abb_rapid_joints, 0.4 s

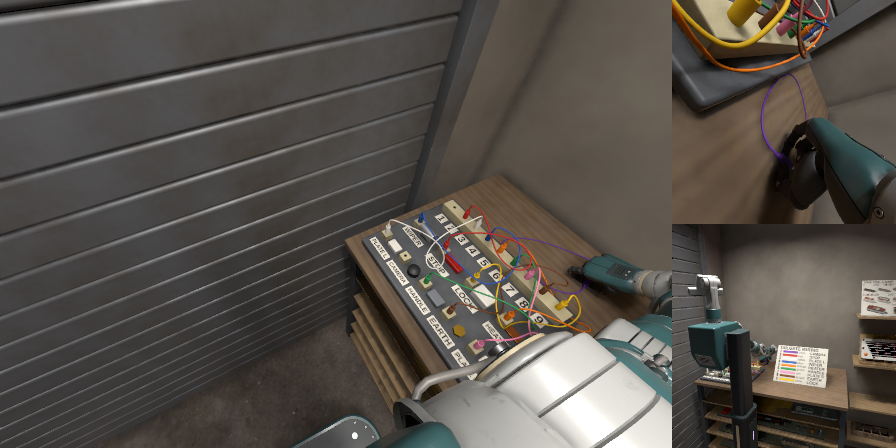R joints -9 48 82 32 59 -73 -120, 154 -773 849, 10 -34 -93, 97 25 1, 3, tips 15 33 107, 20 58 108, 7 46 62, -10 44 55, -22 42 51. Torso joints 828. Base. Head -25 52. Camera 118 -39 1542, 56 -26 -79, -42 -91 0
MoveAbsJ [-9.5,48.2,81.8,31.6,59.2,-73.1,-120.1], vmax, fine, tool0;
g_MoveTo 3.4;
Set_thumb [15.3,33.3,106.6];
Set_index [19.9,57.6,108.2];
Set_middle [6.5,45.7,62.1];
Set_ring [-10.3,43.5,55.4];
Set_little [-22.1,41.8,50.8];
Set_torso [827.8];
Set_base [0.0,0.0,0.0];
Set_head [-25.0,51.9];

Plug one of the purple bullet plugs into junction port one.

MoveAbsJ [-9.4,48.2,81.8,31.6,59.2,-73.1,-120.2], vmax, fine, tool0;
g_MoveTo 14.2;
Set_thumb [16.2,26.7,106.6];
Set_index [18.4,68.1,107.8];
Set_middle [6.5,44.2,68.1];
Set_ring [-10.3,42.0,59.4];
Set_little [-21.6,40.3,53.8];
Set_base [-0.1,0.1,0.0];
